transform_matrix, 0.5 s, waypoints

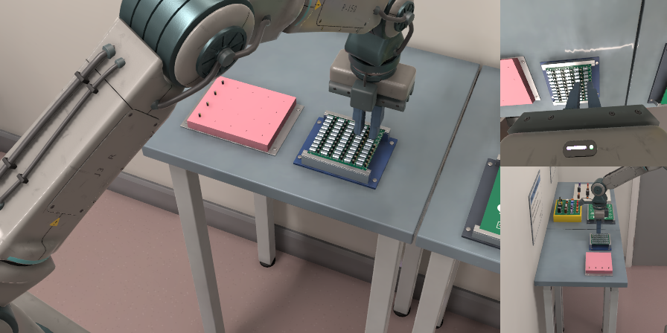R 649 -171 861, 0 0 -100, 15 -99 0, 13. Camera -48 -481 1651, 52 40 -76, 56 -83 -5
matrix: 0.988 0.151 -0.002 0.649 0.151 -0.988 -0.001 -0.171 -0.002 0.001 -1.000 0.861; gripper: 0.013

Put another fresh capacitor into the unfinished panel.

matrix: 0.988 0.153 -0.003 0.597 0.153 -0.988 0.000 0.012 -0.003 0.000 -1.000 0.866
